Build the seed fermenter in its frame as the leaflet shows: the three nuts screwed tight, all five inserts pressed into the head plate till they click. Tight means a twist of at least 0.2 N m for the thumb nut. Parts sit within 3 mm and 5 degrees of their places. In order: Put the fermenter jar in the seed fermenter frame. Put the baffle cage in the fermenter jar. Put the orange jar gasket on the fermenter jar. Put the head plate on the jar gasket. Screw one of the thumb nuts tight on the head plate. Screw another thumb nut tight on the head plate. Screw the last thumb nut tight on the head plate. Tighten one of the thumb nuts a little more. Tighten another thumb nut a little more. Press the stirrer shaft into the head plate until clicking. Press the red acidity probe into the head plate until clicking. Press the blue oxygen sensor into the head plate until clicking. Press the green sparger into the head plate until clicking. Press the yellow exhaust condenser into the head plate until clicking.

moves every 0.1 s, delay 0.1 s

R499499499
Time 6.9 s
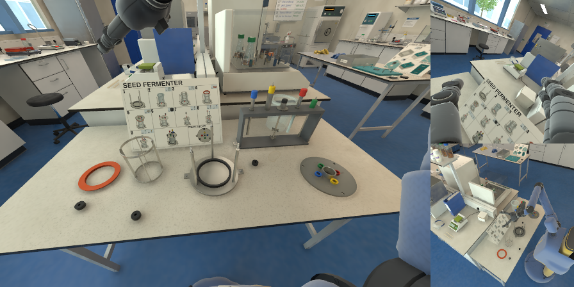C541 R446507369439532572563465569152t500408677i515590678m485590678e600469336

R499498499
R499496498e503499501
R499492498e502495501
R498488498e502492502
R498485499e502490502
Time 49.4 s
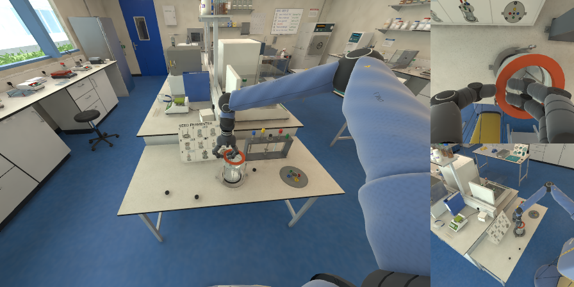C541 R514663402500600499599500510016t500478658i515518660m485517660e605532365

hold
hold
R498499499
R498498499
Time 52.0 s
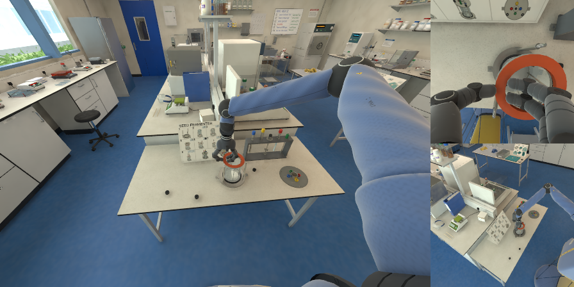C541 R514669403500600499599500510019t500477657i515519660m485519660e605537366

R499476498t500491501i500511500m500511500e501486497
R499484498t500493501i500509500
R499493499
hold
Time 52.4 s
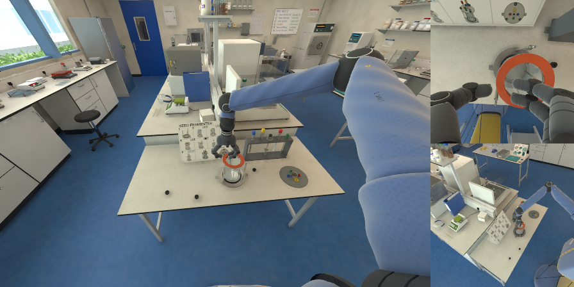C541 R514663403500600500599500510037t500469659i515529660m485529660e605532366

hold
hold
hold
R499498498
R499498498
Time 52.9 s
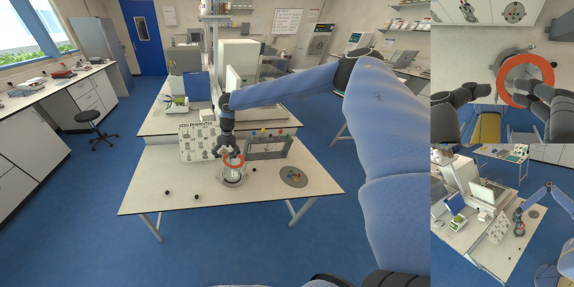C541 R514663403500600499599500510038t500469659i515529660m485530660e605532365

hold
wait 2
Rt500493507i500507506m500507506
Rt500475518i500526517m500526517
Rt500455519i500547518m500547518
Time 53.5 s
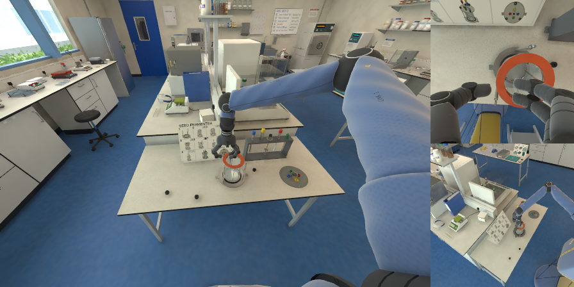C541 R514663403500600499599500510041t500467660i515531662m485531662e605532365

Rt500455511i500551510m500550510
Rt500466500m500533501
Rt500482497i500515498m500515498
hold
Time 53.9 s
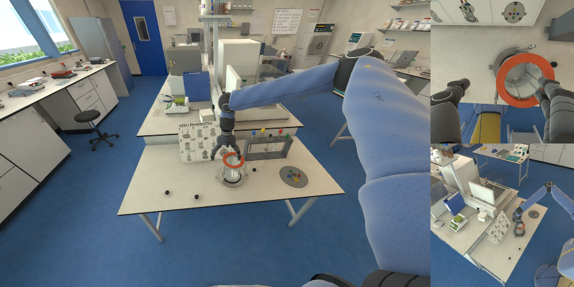C541 R514663403500600499599500510152t500413678i515589679m485588679e605532365

hold
R500482499500501500500t500504500i500497500m500496500
R504467499500504500500t500512500i500488500m500489500
R514461498500513500500t500512500m500489500
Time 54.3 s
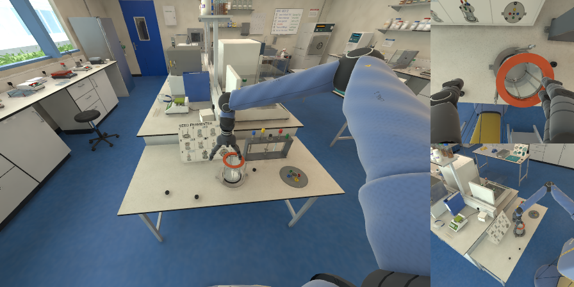C541 R515658403500600499600500509152t500411677i515587679m485587679e607529364

R526470498500523500500t500510499i500490499m500490499
R538487499500533500500t500507499i500490499m500490499e533501485
R544504499500539500500t500506500i500489500m500489500
R546515499500542499500t500506500i500488500m500488500
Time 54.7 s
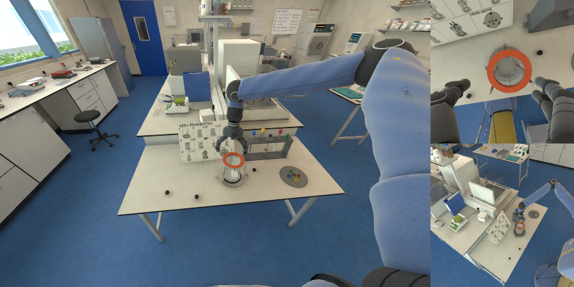C541 R527650403499600500596500472124t500425676i515572678m485572678e621528358

R547519499500543499500t500507500i500488500m500488500
R546520499500542500500t500507500i500488500m500488500e535521482
R547520498500542500500t500508500i500495500m500495500
R547519498500542499500t500508500i500495500m500496500
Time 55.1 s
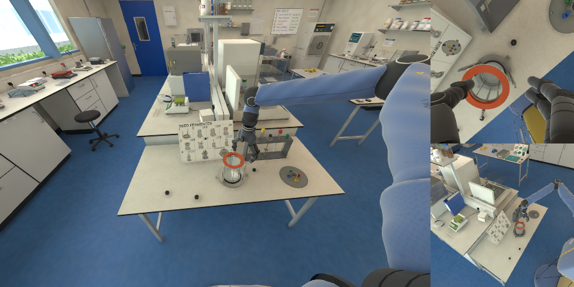C541 R547658403499600500562500421102t500433677i515558678m485557678e636537350

R547519498500543499500t500509500
R547520498501543499500t500499500i500497500m500497500e531519478
R547520498501542499500t500508501i500490500m500490500e530517477
R547519498500542500500t500503500i500499500m500499500e526516478
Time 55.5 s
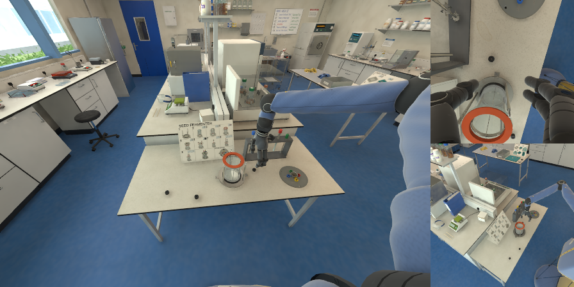C541 R567667402500600500503500400092t500439677i515554678m485555678e649545341

R546519498500542500500t500507500i500497500m500496500
R547520499500542499500t500500499i500505500m500504500
R547519499501542499500
R547520498501543499500i500503500
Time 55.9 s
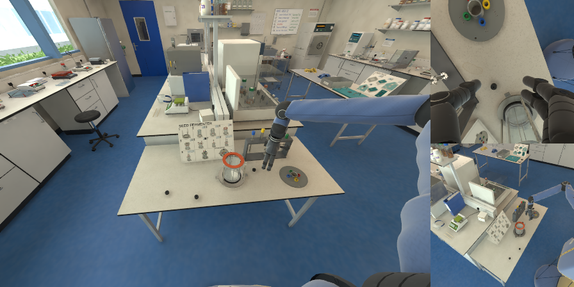C541 R587676403500600499445499417085t500445677i515552678m485552678e659552331

R547519498500542500500e520514478
R547519499500542500500e517513480
R546519499501542499500e516514481
R546520498501543499500e515515482
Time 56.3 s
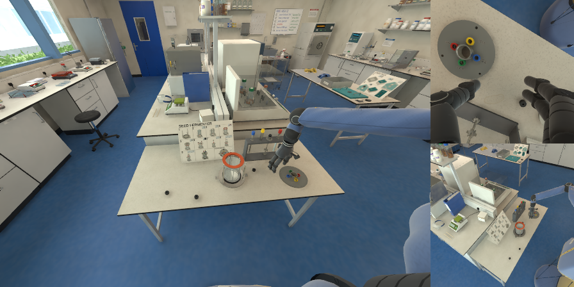C541 R607685403500600499407499465087t500444676i515554678m485554678e667558322

R547518499500542499500e512513484
R545518498500539500500e510512485
R538515499501535500500e509510486
R531511498501529499500
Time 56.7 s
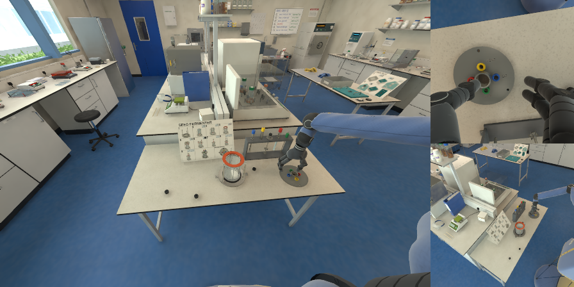C541 R626693402499600499403500523087t500444676i515554678m485554678e671561315

R523510497500521499500
R512504499501511500500
R503500500501504500500
hold
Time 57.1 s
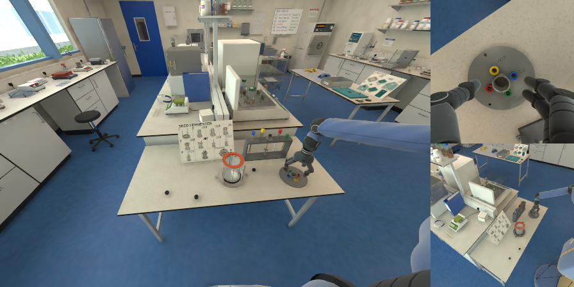C541 R634697402499600500412500548087t500444676i515554678m485554678e673564313

hold
R499507499
R499517498
R499521498500499499500
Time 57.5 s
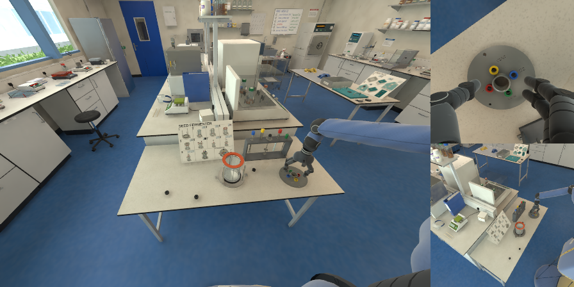C541 R634699403500600500412500548087t500444676i515554678m485554678e672565314

R499517499
R499509499
R499502498
hold
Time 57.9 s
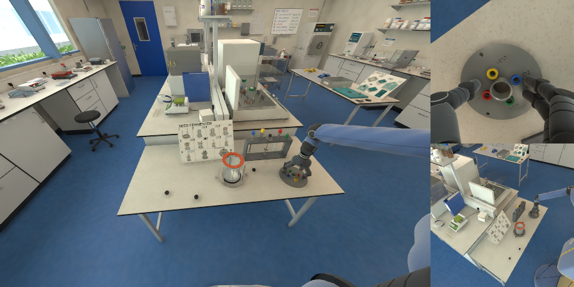C541 R634706402500600499412501547088t500444676i515554678m485554678e671567315

hold
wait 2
R499498500
Ri500501500
hold
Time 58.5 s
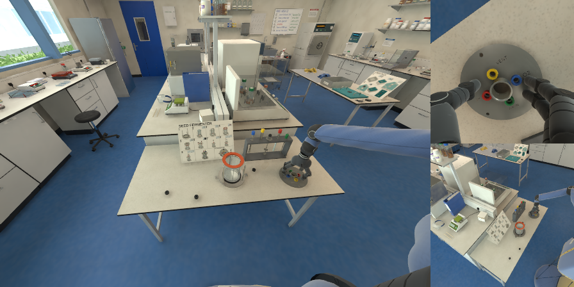C541 R634706402500600500412500547088t500444676i515554678m485554678e671567315

hold
Rt500505500i500495500m500495500
hold
Rt500505500i500495500m500495500
Rt500505500i500495500m500495500
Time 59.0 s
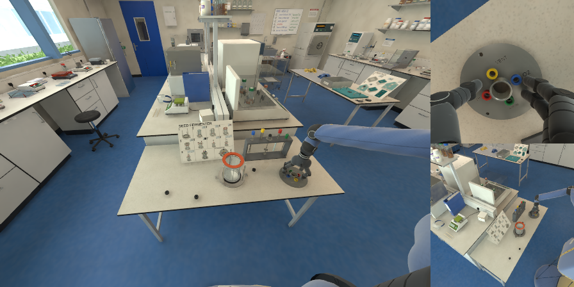C541 R634706403500600500412501547079t500448676i515550678m485550678e671567315

Rt500505500i500495500m500495500
Rt500505500i500495500m500495500
R499498499t500505500i500499500m500495500
Rt500505500i500501500m500495500
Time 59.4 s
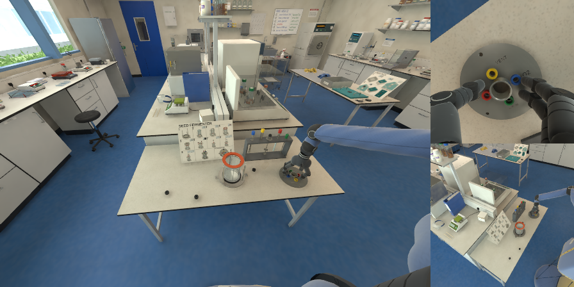C541 R634706403500600500412500547069t500454676i515547678m485544678e671567315

Rt500505500i500501500m500495500
Rt500505500m500495500
Rt500505500m500495500
Rt500505500m500495500
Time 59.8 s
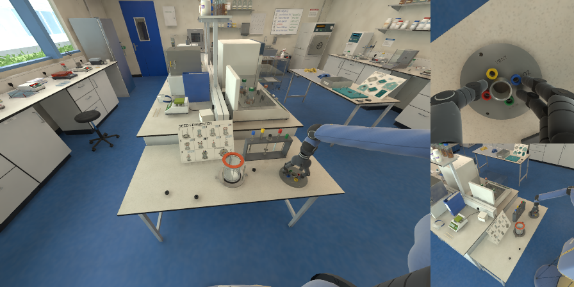C541 R634706403500600500412501547060t500460676i515548678m485539678e671567315

Rt500505500m500495500
Rt500505500m500495500
Rt500505500m500495500
Rt500505500m500495500
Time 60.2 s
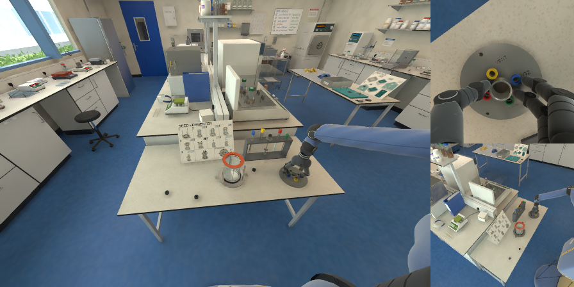C541 R634706403500600500412501547052t500466676i515548678m485533678e671567315

Rt500499500m500495500
Rm500495500
Rm500495500
Rt500506499i500496500m500497499
Rt500516496i500488499m500490497
Rt500525492i500481497m500483494
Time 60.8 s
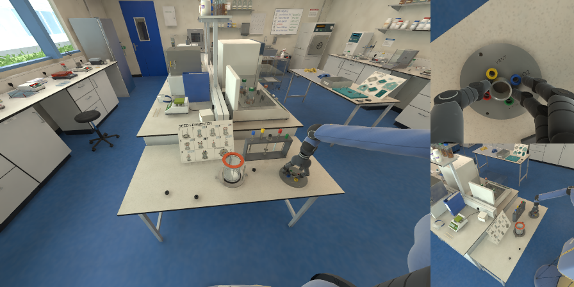C541 R634706403500600500412501547049t500466677i515547678m485528678e671567315

Rt500526490i500480496m500480493
Rt500527490i500479496m500479492
Rm500479493
Ri500482498
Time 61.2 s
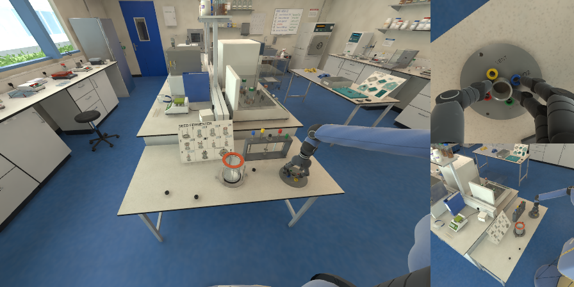C541 R634706402500600500412500547044t500468676i515543677m485527678e671567315

Ri500485499m500478492
R499491500
R499478500
R498465500500500499500
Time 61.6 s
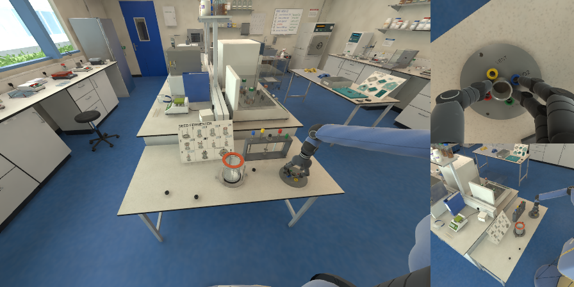C541 R634704402499600500412499547043t500469676i515541677m485528678e672566314

R498458499e504484494
R498453498500498499500m500475491
R495454499500496500500
R491458500500493500500
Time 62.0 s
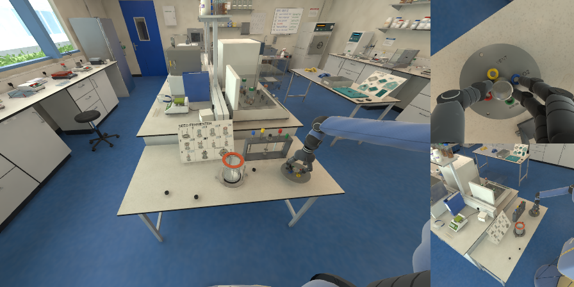C541 R633689402499600500411499545042t500470676i515541678m485529679e674560310

R488462500500490500500
R484462501500486500500
R479463501500483500500
R473465501501478500500
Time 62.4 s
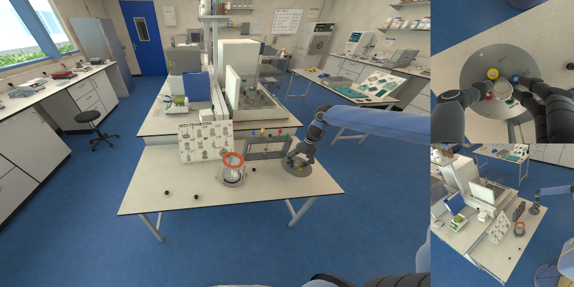C541 R628675402498600499405498530042t500470676i515541678m485529679e674556310

R467468500501473500500
R463471500500470500500e490485515
R462475501500470500500e485479520
R463479502501470500500e485477519
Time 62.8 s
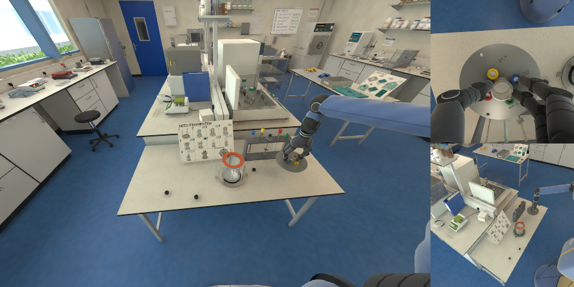C541 R615664403498600499400498491042t500470676i515542678m485529679e670549316

R463481501501469500500e485484519
R463482499501469500500e484486519
R463482499501469500500e482479519
R463481500501469500500e481478519
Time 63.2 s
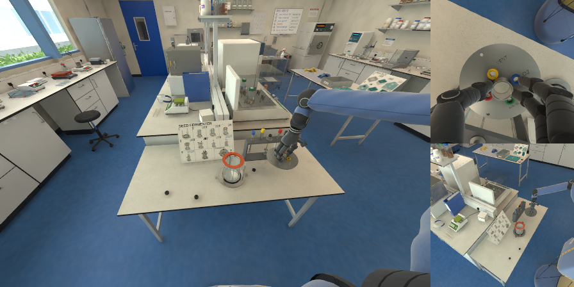C541 R600659403499600499414499448042t500470676i515542678m485529679e664542323

R462480501501470500500e482483518
R463482500501470500500e483489517
R463482500501470501500e482490517
R464482500500470501500e481488517
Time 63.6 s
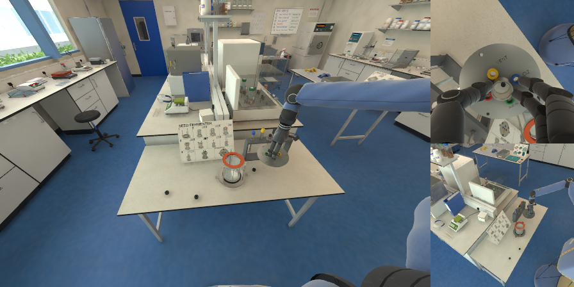C541 R585653404500600500446499416042t500470676i515542678m485529679e656535331

R463481500500469501500e480488517
R462482500501469501500e479489517
R462482500501470501500e480490516
R463482500501470501500e478488516
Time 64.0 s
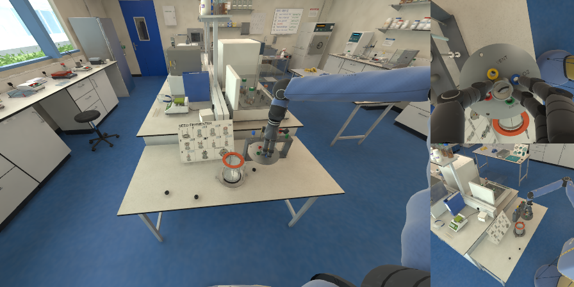C541 R570648404499600499488499401042t500470676i515542678m485529679e647529338

R463481500501470501500e477489516
R463481500501469501500t500524491m500474490e477488515
R463482500501469501500e476488515
R463482500501470501500e474488515
